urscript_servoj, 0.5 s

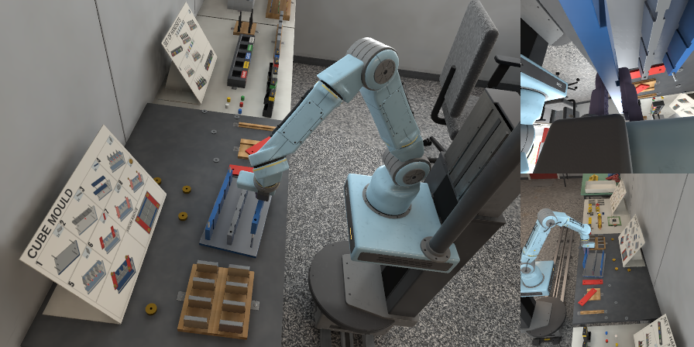R joints -12 29 20 108 -45 67 -54, 480 162 132, -3 -27 -96, 99 -13 0, 14. Torso joints 473. Base. Camera 511 857 928, -1 -70 -71, -99 -8 10
servoj([-0.2070, 0.5124, 0.3468, 1.8880, -0.7849, 1.1681, -0.9344])
rq_move(207)
set_torso([0.473])
set_base([0.000, 0.000, 0.0000])

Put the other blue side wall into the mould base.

servoj([-0.2156, 0.5155, 0.3410, 1.8986, -0.7941, 1.1428, -0.9047])
rq_move(229)
